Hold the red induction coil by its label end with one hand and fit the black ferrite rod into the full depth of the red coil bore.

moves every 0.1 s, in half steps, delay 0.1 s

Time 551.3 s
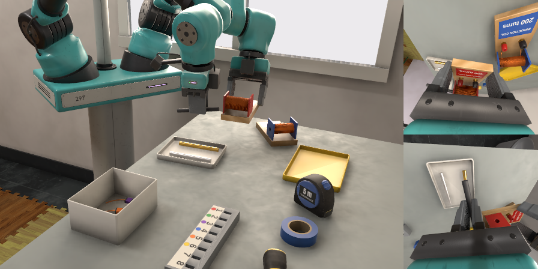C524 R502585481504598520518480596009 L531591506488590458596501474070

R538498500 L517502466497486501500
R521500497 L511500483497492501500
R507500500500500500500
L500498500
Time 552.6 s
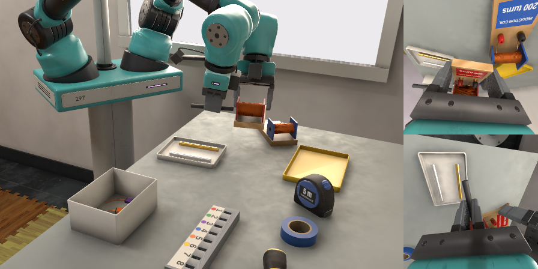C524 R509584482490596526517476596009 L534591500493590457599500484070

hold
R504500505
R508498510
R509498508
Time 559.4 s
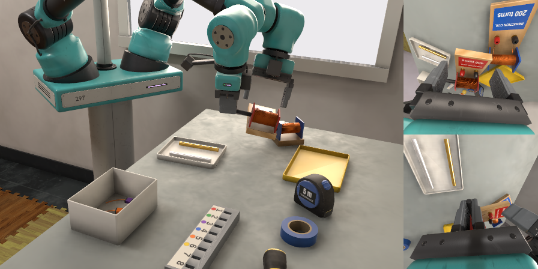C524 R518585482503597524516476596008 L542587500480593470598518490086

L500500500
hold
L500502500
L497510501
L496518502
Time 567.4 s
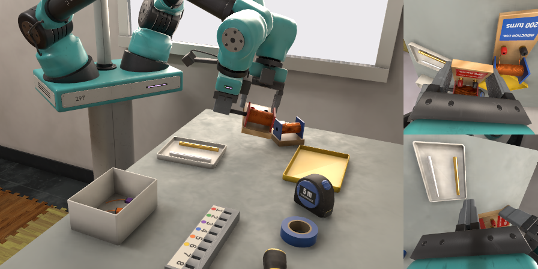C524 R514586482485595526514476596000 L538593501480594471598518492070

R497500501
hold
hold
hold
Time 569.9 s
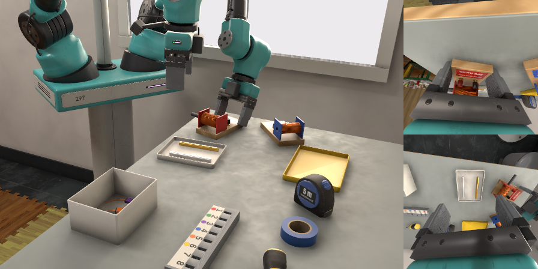C524 R489566475497600505511495599093 L522609522472590466578500438070

L500498500500500500500
hold
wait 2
L500500500500500500517
hold
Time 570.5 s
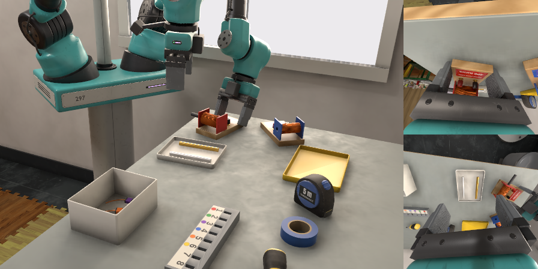C524 R489566475497600505511495599093 L522609522472590466578500438070

hold
hold
L500494500
L501480503
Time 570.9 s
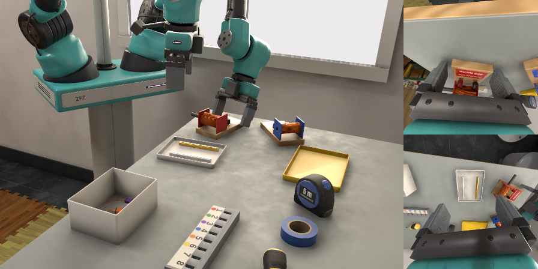C524 R489566475497600505511495599093 L522609522472590466578500438087

L502462504
L506446506
L508432510500500500508
L511424512
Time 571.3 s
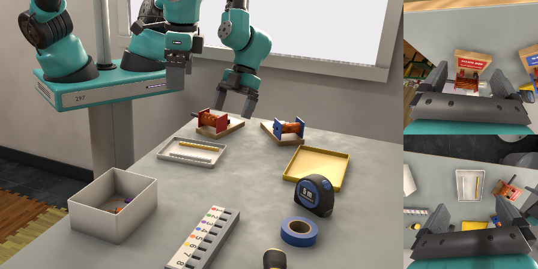C524 R489566475497600505511495599093 L523602523472590466578500438087

L511426512
L509436513
L508454510
L504478505
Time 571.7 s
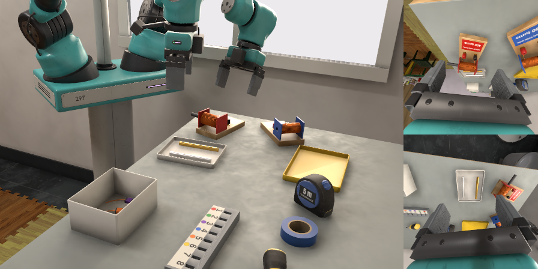C524 R489566475497600505511495599093 L525586525472590466578500438094

hold
hold
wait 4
L501502498
hold
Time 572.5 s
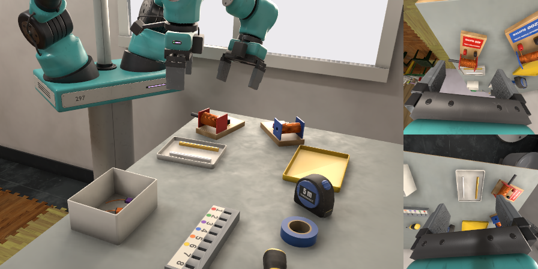C524 R489566475497600505511495599093 L526584526472590466578500438094

L500500500
hold
hold
hold
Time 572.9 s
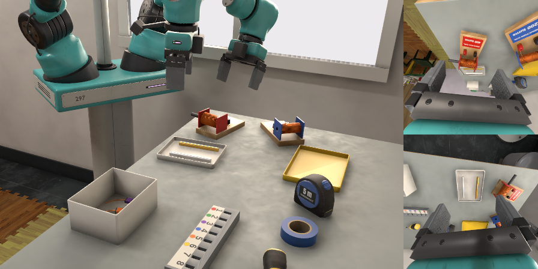C524 R489566475497600505511495599093 L526584526472590466578500438094

hold
hold
hold
hold
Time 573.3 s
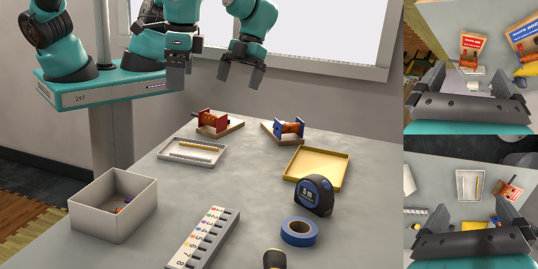C524 R489566475497600505511495599093 L526584526472590466578500438094

done
